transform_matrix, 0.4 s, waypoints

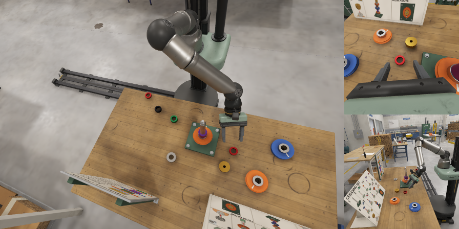R 531 349 851, 67 23 -71, 32 -95 0, 64. Base. Camera 801 280 1632, -36 -28 -89, -33 93 -16
matrix: 0.671 0.325 0.667 0.531 0.231 -0.946 0.228 0.349 0.705 0.001 -0.709 0.851; gripper: 0.064
base: 0.000 0.000 0.000

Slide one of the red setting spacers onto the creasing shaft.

matrix: 0.667 0.334 0.666 0.540 0.234 -0.943 0.238 0.359 0.707 -0.003 -0.707 0.846
base: 0.000 -0.001 0.000
